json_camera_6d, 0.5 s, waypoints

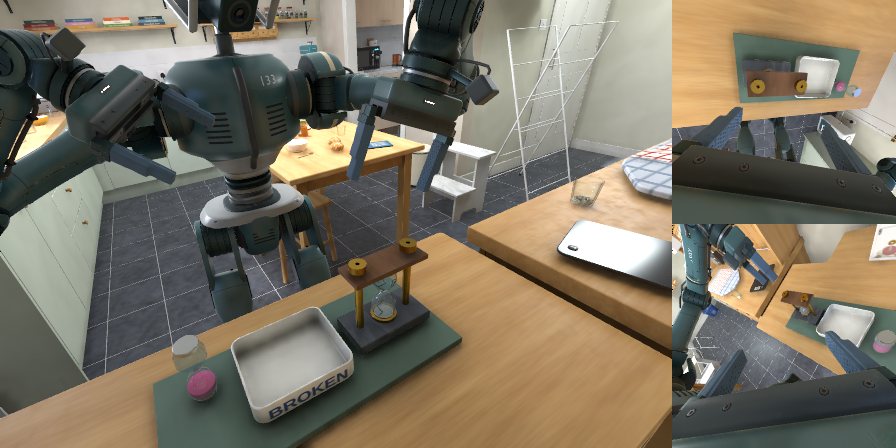R -207 -111 456, 86 43 28, -20 78 -59, 110. L 79 -67 465, -27 89 37, -89 -8 -44, 110. Base. Camera 437, -7 -87 -49
{"right": {"position": [-0.207, -0.111, 0.456], "rotation": [0.473, -0.451, -0.756, -0.202, 0.780, -0.592], "gripper": 0.110}, "left": {"position": [0.079, -0.067, 0.465], "rotation": [0.363, 0.451, -0.815, -0.893, -0.081, -0.442], "gripper": 0.110}, "base": [0.000, 0.000, 0.000]}

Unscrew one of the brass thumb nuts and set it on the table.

{"right": {"position": [-0.207, -0.111, 0.455], "rotation": [0.473, -0.452, -0.756, -0.202, 0.780, -0.593], "gripper": 0.110}, "left": {"position": [0.093, -0.047, 0.466], "rotation": [0.237, 0.457, -0.857, -0.970, 0.062, -0.235], "gripper": 0.110}, "base": [0.000, 0.000, 0.000]}
